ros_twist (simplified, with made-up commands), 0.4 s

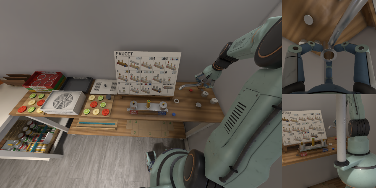R 441 -275 172, 12 -2 -99, 99 10 12, 33, tips 0 -26 133, 21 10 132, -21 12 131. Base. Camera 43 202 689, 56 -7 -82, -12 -99 0

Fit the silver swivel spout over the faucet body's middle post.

twist: {linear: {x: -0.115, y: 0.178, z: 0.086}, angular: {x: -0.06, y: 0.06, z: 0.55}}
gripper: {position: 0.018}
thumb: {thumb_x: 0.000, thumb_y: 0.000, thumb_z: 0.000}
index: {index_x: 0.000, index_y: 0.000, index_z: 0.000}
middle: {middle_x: 0.000, middle_y: 0.000, middle_z: 0.000}
cmd_vel: {linear: {x: 0.000, y: 0.000}, angular: {z: 0.000}}
